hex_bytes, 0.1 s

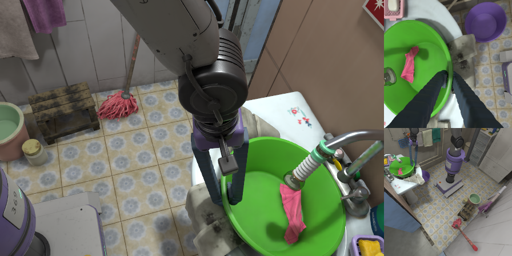R 153 694 280, 24 97 0, -97 24 -4, 2. Camera 1580, 9 83 55, 99 -10 0

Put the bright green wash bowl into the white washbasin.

800800800800800800FF5
